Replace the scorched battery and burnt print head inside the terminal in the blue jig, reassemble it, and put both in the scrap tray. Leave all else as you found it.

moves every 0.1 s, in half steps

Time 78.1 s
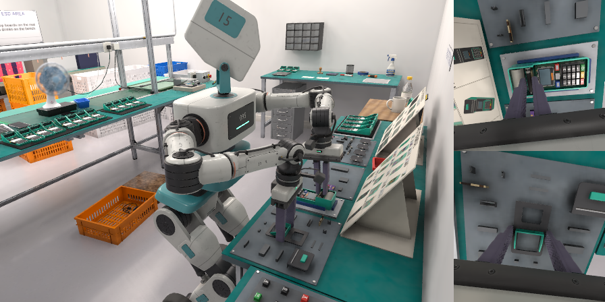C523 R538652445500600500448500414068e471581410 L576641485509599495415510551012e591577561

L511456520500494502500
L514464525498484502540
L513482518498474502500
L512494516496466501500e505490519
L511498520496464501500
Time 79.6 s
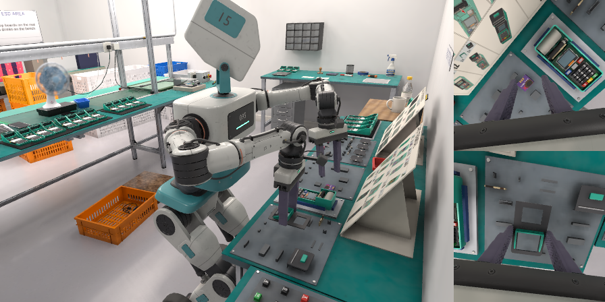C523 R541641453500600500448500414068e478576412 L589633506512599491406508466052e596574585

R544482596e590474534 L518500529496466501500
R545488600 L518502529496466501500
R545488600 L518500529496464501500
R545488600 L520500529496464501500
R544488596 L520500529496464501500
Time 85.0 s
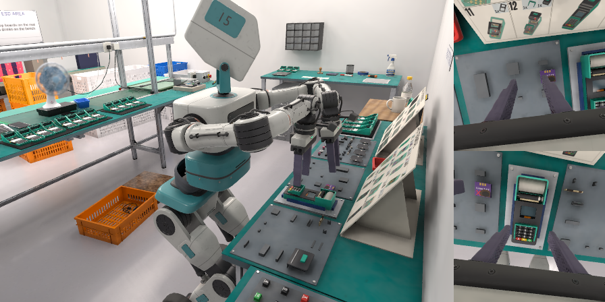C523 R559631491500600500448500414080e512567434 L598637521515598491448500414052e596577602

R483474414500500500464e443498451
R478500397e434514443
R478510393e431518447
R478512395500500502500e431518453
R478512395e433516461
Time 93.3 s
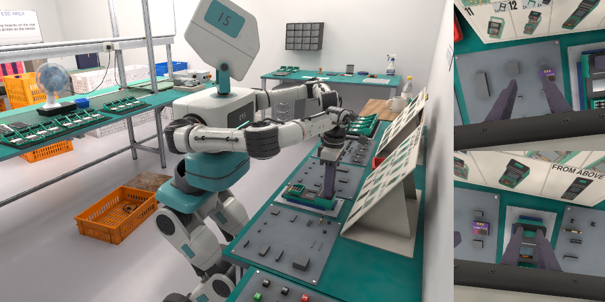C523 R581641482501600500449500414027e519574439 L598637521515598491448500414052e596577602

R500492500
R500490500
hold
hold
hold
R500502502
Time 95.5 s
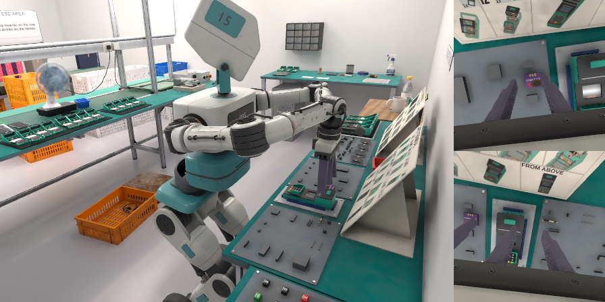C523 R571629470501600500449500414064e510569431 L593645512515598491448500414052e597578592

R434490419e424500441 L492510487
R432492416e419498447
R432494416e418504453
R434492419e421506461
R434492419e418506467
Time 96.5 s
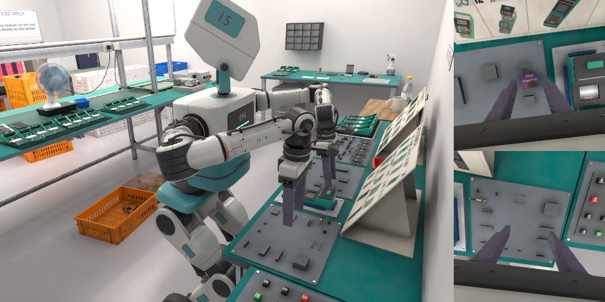C523 R539628430501600501449501414080e468573411 L592646511515598491448500414052e597579591

R492522489
hold
hold
hold
L500516498
L500530498500502500500
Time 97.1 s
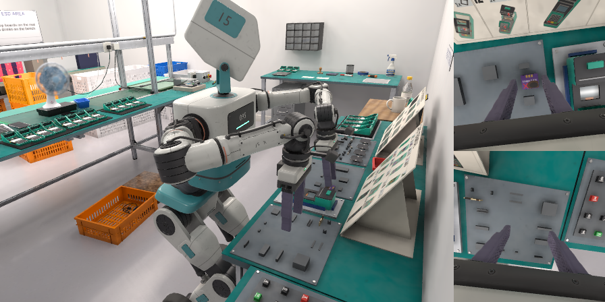C523 R538629429500600500449500414080e467575410 L592647511515598491448500414052e597579591

R500500500 L500530500
L500520500
L500512500
hold
hold
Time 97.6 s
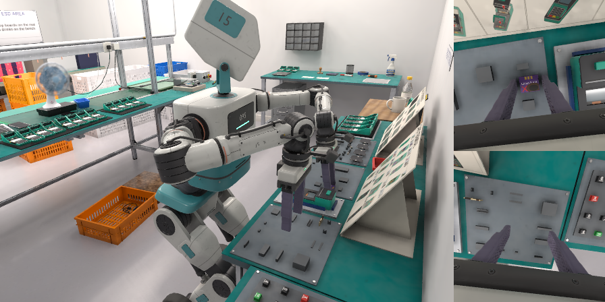C523 R538629429500600500449500414080e467575410 L592652511515598491448500415052e597582590

L500498500500500500496
hold
hold
L500500500500500500496
hold
L500500500500500500496
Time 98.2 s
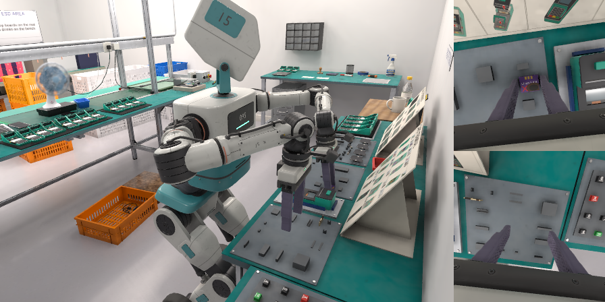C523 R538629429500600500449500414080e467575410 L592652511515598491448500415045e597582590

hold
L500500500500500500496
hold
L500500500500500500496
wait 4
L500482500
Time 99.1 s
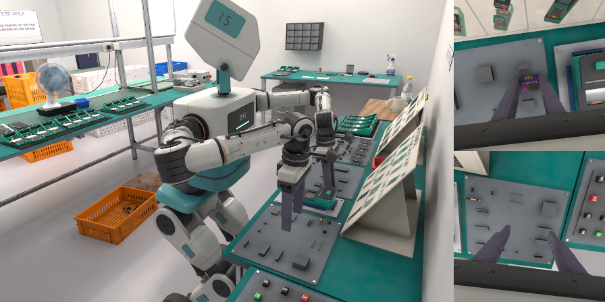C523 R538629429500600500449500414080e467575410 L592652511515598491448500415039e597582590

L505464505
L521450522
L540450543500498500500
L559466562500496500500
L571486576500496500500e490500577
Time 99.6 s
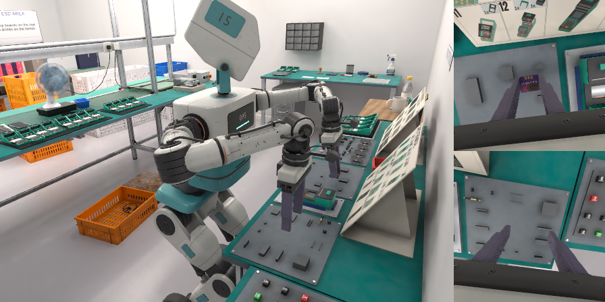C523 R538629429500600500449500414080e467575410 L600641519515598491449500414039e597578600

L575496579500496500500e486500579
L575498579500496500500
L575498577502496500500
L580498573502496500500
L588496560500494498500
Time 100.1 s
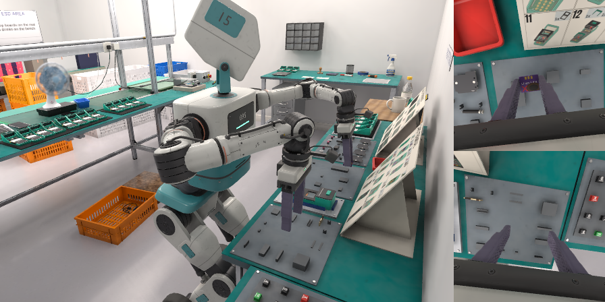C523 R538629429500600500449500414080e467575410 L621640541514599491452499413039e592580619

L596496547500494498500
L603496528502494498500e504494486
L606496511502494498500
L606494492500494498500
L606496482500494498500
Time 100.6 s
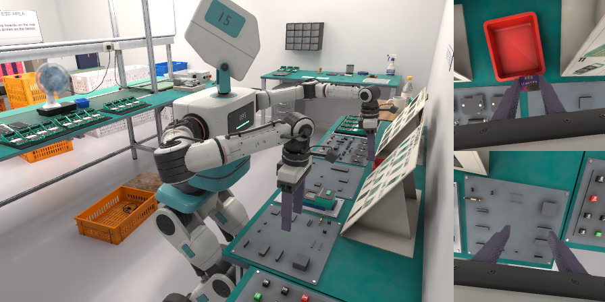C523 R538629429500600500449500414080e467575410 L649639547514599492456499410039e594580612

L601496477501494496500
L591498476501494496500
L566510482
L538526488
L519524493
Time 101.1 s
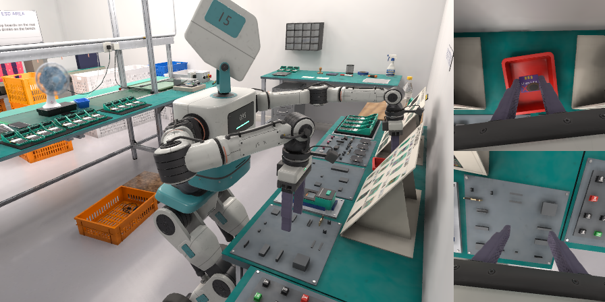C523 R538629429500600500449500414080e467575410 L669641543515599493460500408039e597581591

hold
hold
hold
L500514498
L498530498
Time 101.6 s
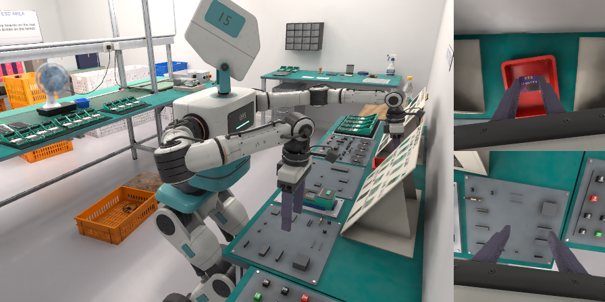C523 R538629429500600500449500414080e467575410 L670643543516598493460500408039e598582590

L498538498
L500534498
Re500502500 L500526498e500506502
L500518498
hold
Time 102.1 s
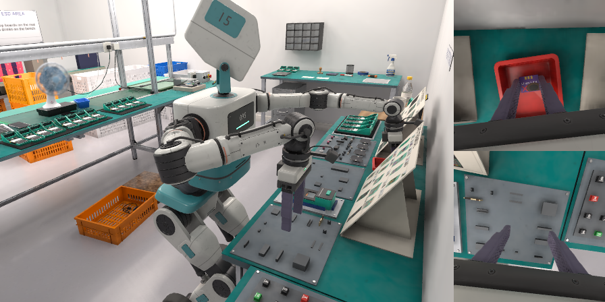C523 R538629429500600500449500414080e467575410 L670651542516598493460500408039e598585590

L500502500500502500500
hold
hold
L500500500500500500511
hold
hold
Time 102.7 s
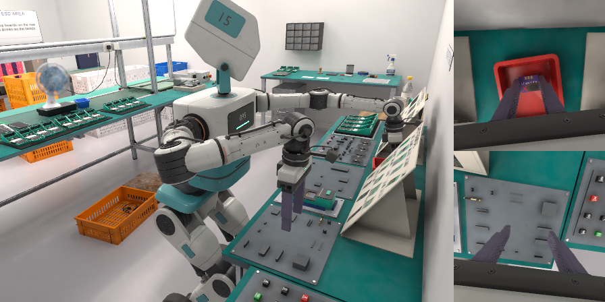C523 R538629429500600500449500414080e467575410 L670652542516598493459500409045e598586590

hold
L500498500
L500480500
L498458500
L494432501
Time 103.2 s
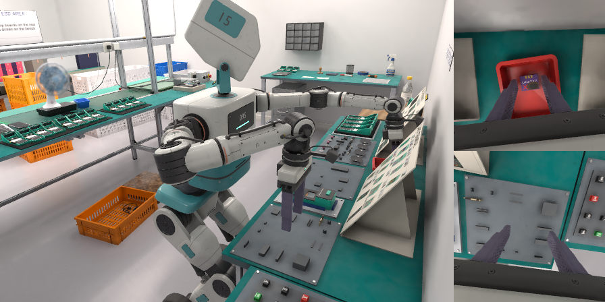C523 R538629429500600500449500414080e467575410 L670647542516598493459500409050e598584590

L483420505
L456438511500502500500
L426468517500504500508e490482588
L407490522500504502500e485490595
L399502523500504502500
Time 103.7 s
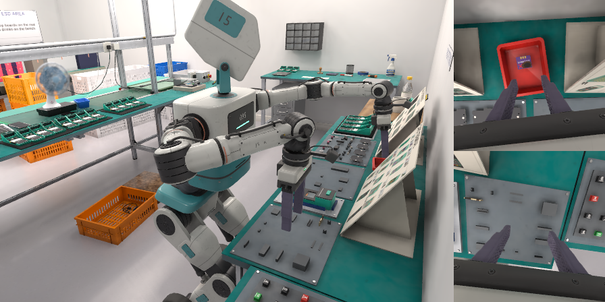C523 R539629429500600500449500414080e467575410 L658634545517598493457501410050e595578607

L397508514500504502500
L394506502500504502500
L396506482499504504500
L403506460499504504500
L414506442501504504500e508488473
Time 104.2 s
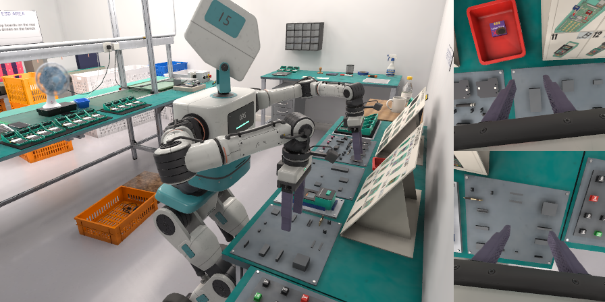C523 R538629429500600500449500414080e467575410 L628635543517598491454500411058e592579619

L425506425
L434504417500502502500
L437504413500502502500
L441502412
L441502412500502500500
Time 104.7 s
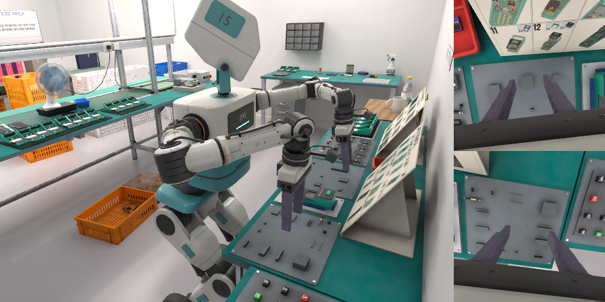C523 R538629429500600500449500414080e467575410 L610636521516598492453500412058e596576601

L441502414498504500500e503488417
L441502414e497488415
L443502412e492492410
L441502412500502502500e486496407
L441502414e481498412
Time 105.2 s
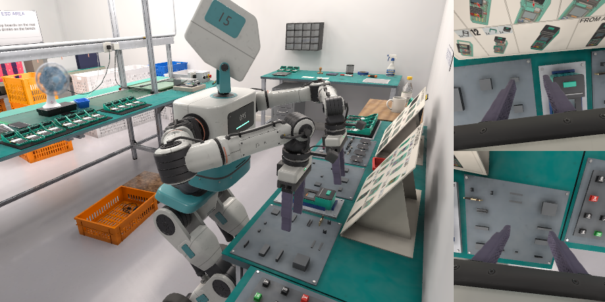C523 R538629429500600500449500414080e467575410 L594637496515598492451501413058e595574576

L441502414498502500500e475498413
L443502412e468500410
L443502412498502500500e461498413
L441502414498504500500
L443500414
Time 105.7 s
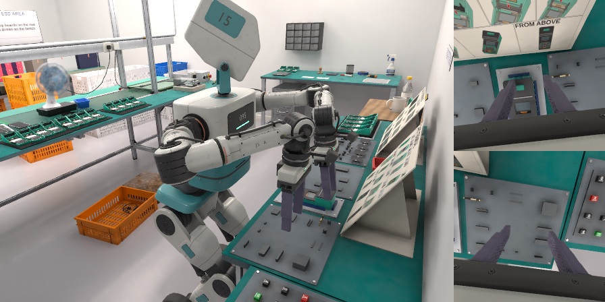C523 R538629429500600500449500414080e467575410 L578637472515598492449500414058e586574551

L449506423498502500500
L457516437
L474528459
L489538482
L499528496
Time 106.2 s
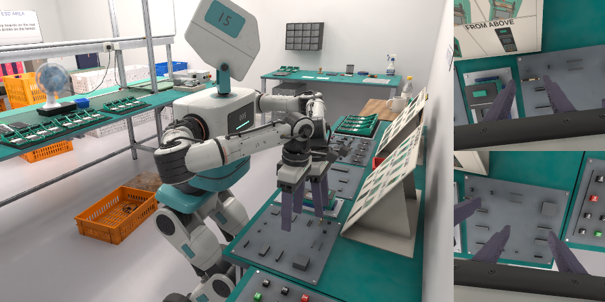C523 R538629429500600500449500414080e467575410 L569643458515598491449500414058e576578537

L500512500
hold
hold
L500514500e500498500
L500530498
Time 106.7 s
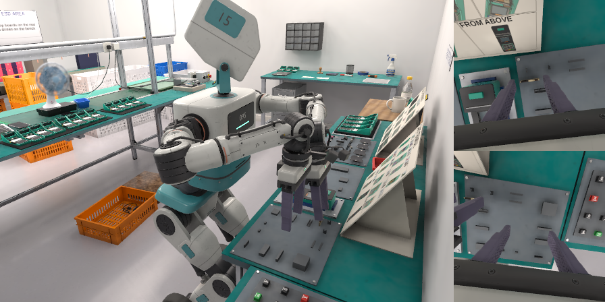C523 R538629429500600500449500414080e467575410 L569646458515598491449500414058e576578538

L498530498
L500524500
L500514500
hold
hold
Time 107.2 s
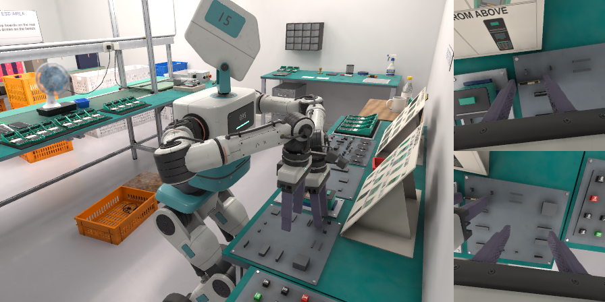C523 R538629429500600500449500414080e467575410 L569651458515598491448500414058e576581537

L500498500500502500496
hold
L500500500500500500500
hold
hold
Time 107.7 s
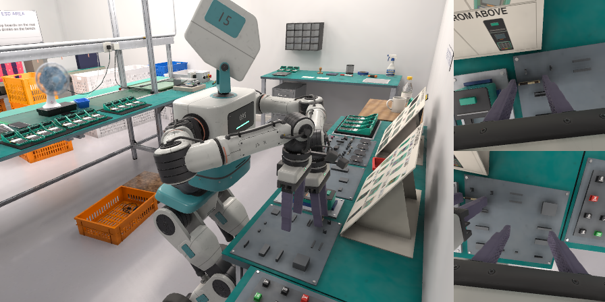C523 R538629429500600500449500414080e467575410 L569651458515598491448500415054e576581537

L500500500500500500496
hold
L500500500500500500496
hold
L500500500500500500496
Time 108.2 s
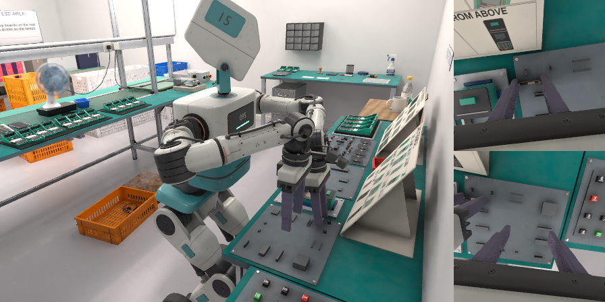C523 R538629429500600500449500414080e467575410 L569651458515598491448500415044e576581537

hold
L500500500500500500496
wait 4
L500482500
L500462502
L503438507
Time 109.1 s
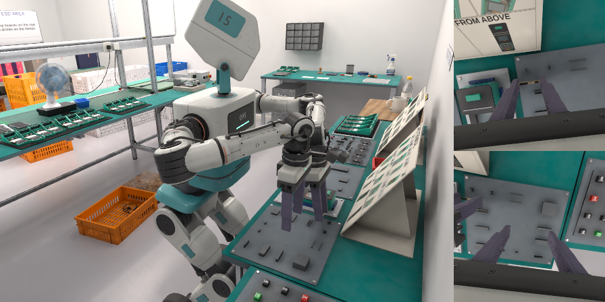C523 R538629429500600500449500414080e467575410 L569645458515598490448500415043e576579538

L512428516
L530442543
L546468568502498500500e546476566
L556488582
L557498586502498500500
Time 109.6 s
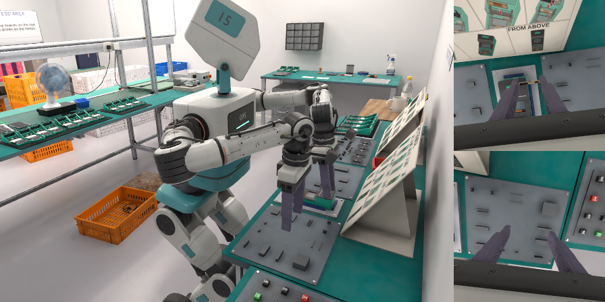C523 R538629429500600500449500414080e467575410 L579634474516598490449500414043e585572551

L559502588
L559502588502498500500
L557502586e531500588
L557502586502496500500e524500591
L557502586e518504590
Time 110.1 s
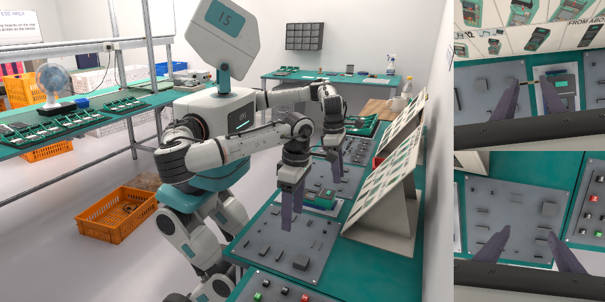C523 R538630429500600500449500414080e467575410 L595635498516598491451500413043e595573576

L557502586e513508587
L557500586502498500500e507506586
L557502586e502510587
L557502586500498500500e497510585
L559502586e491508582
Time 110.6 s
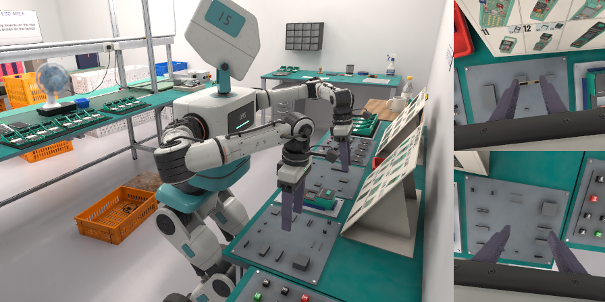C523 R539629429500600500449500414080e467575410 L611635522516598491452499412043e596576600

L559500586502498500500
L560500584
L564502581500496500500
L571502574500496500500
L582502559502496500500
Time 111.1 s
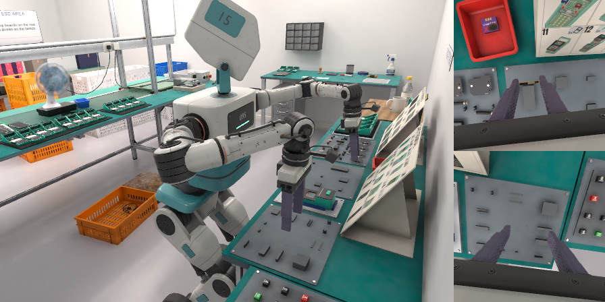C523 R538629429500600500449500414080e467575410 L628636544515598491454499411043e592579618

L590504543502496498500e500500500
L598504521500494498500e508496477
L603504504500494498500e513496457
L599504491500494498500
L587508485501494496500
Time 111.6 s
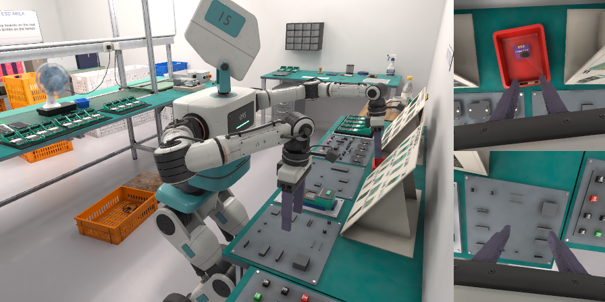C523 R539629429500600500449500414080e467575410 L655637547514599492458499409043e595579610

L561520487501496496500
L534528491
L513520496
hold
L500502498
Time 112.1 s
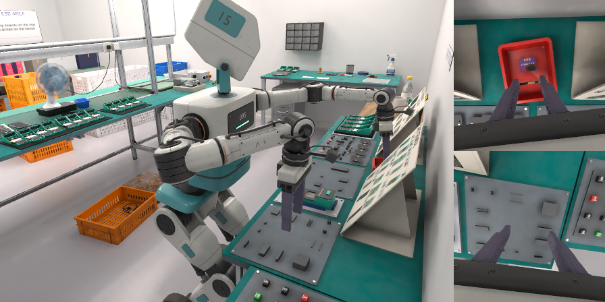C523 R538629429500600500449500414080e467575410 L661641546516598493459500409043e596581603

hold
hold
L498514500
L498528500
L500536500
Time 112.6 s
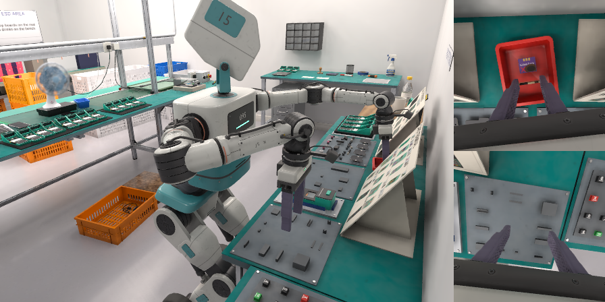C523 R538629429500600500449500414080e467575410 L661646546516598493459500409043e596582603

L500534500
L500528500
L500518500
L500508500
L500502500
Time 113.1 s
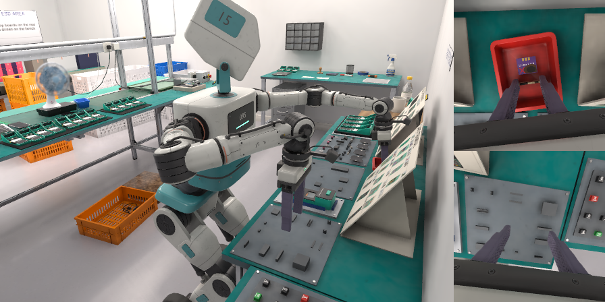C523 R538629429500600500449500414080e467575410 L661651546516598493459500409043e597585603

hold
hold
L500500500500500500511
hold
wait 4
L500488500
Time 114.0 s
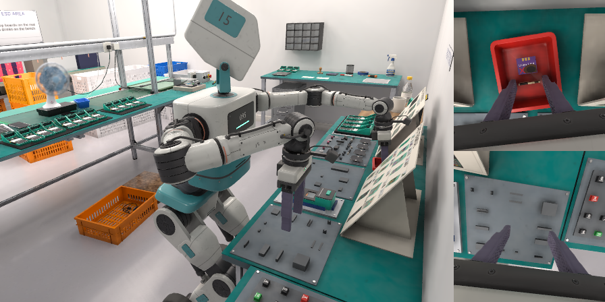C523 R538629429500600500449500414080e467575410 L661651546516598493459500409054e597585604

L500466500
L491442505500500500526
L475430514e491468529
L455432529e486468552
L435446542e479478572
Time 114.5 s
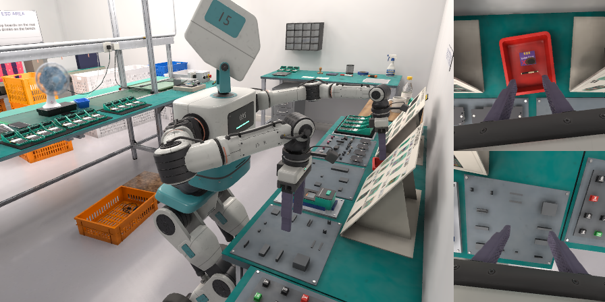C523 R538629429500600500449500414080e467575410 L656636549517598493459500409062e595579610

L423458549e473488579
L421464550e470496576
L431468542e472496560
L447476530
L467486519
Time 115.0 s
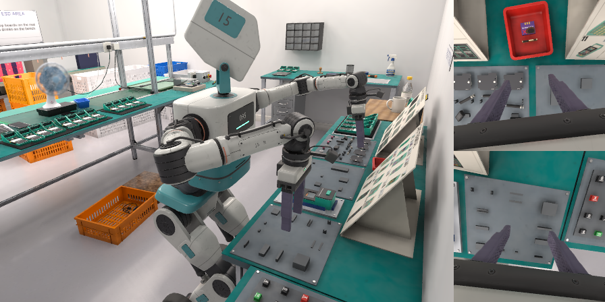C523 R538629429500600500449500414080e467575410 L637627560517598493459500409080e587577628

hold
L498500502
hold
hold
hold
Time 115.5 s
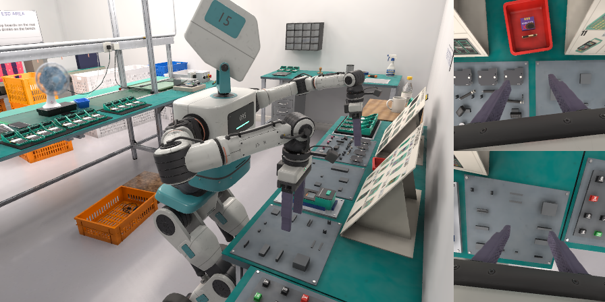C523 R538629429500600500449500414080e467575410 L635626562516598493459500409080e587577629

hold
hold
hold
hold
hold
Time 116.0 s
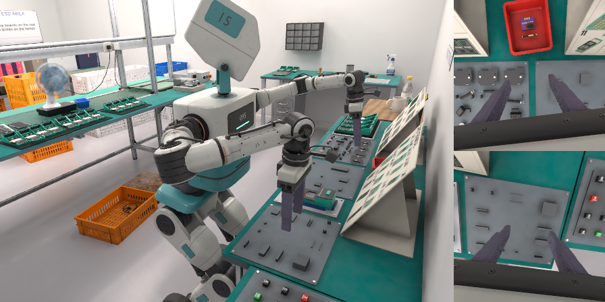C523 R538629429500600500449500414080e467575410 L635626562516598493459500409080e587577629

done
